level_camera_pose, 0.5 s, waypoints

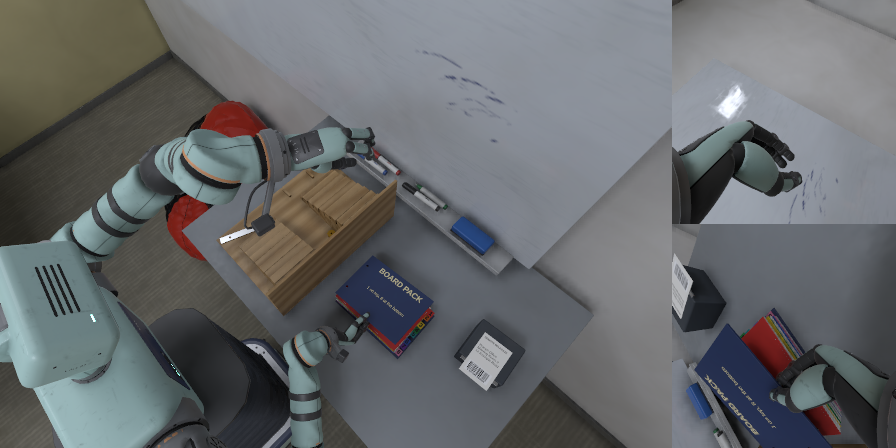R 0 1025 251, 69 4 72, 15 97 -19, 0, tips 14 34 104, 18 44 105, 4 43 105. L -4 467 340, 51 78 37, -80 59 -12, 15, tips 12 -25 104, 18 -53 106, 3 -53 105. Base. Camera 1872, -7 89 45, 100 8 0
R500756313569504572515597481000t500500500i500500500m500500500 L499617335551578537420559488015t500500500i500500500m500500500 B500500500

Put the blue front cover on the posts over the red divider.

R500757313568505573514597481000t503529483i497480489m501490494
